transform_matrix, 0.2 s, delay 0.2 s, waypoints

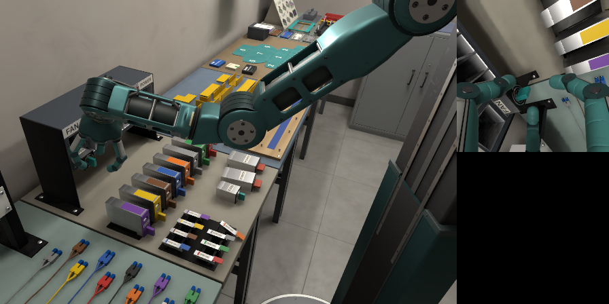R 644 -134 161, 23 -10 -97, -10 99 -12, 54, tips 0 -35 152, 30 17 152, -31 18 152. Base. Camera 395 551 684, -8 -81 -58, -100 4 7
matrix: -0.968 -0.096 0.232 0.644 -0.121 0.988 -0.099 -0.134 -0.220 -0.124 -0.968 0.161; gripper: 0.054; thumb: 0.000 -0.035 0.152; index: 0.030 0.017 0.152; middle: -0.031 0.018 0.152
base: 0.000 0.000 0.000

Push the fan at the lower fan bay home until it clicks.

matrix: -0.939 0.082 0.334 0.614 0.003 0.973 -0.230 -0.132 -0.344 -0.215 -0.914 0.154; thumb: 0.000 -0.036 0.152; index: 0.029 0.017 0.152
base: 0.000 0.000 -0.001
